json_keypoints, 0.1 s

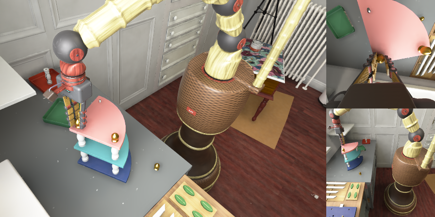R 765 -121 1031, 5 -2 -100, -22 97 -3, 22. Base. Camera 997 371 1628, -59 -41 -70, -67 73 14
{"arm": {"points": [758.7, -119.1, 1150.6, 769.5, -141.7, 1031.3, 760.0, -100.4, 1030.2]}, "base": [0.0, 0.0, 0.000]}

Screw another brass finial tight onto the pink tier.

{"arm": {"points": [757.6, -118.1, 1144.8, 765.3, -137.8, 1025.4, 761.9, -104.2, 1024.5]}, "base": [0.1, 0.0, 0.000]}
